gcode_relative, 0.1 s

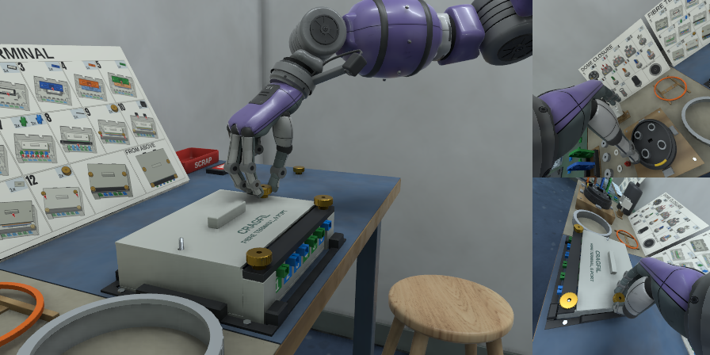R 423 -158 74, -1 -1 -100, 52 85 -1, 15, tips 15 31 124, 24 60 125, 6 62 125, -10 42 56. L 411 353 255, 0 0 -100, -100 0 0, 96, tips 15 12 123, 21 -106 124, 4 -106 125, -13 -107 122. Base. Camera 156 400 245, 41 -88 -25, -91 -42 -1

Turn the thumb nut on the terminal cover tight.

T1 G91 G1 X0.2 Y0.4 Z-0.4 A-0.1 B-0.1 C-11.5 S0.4
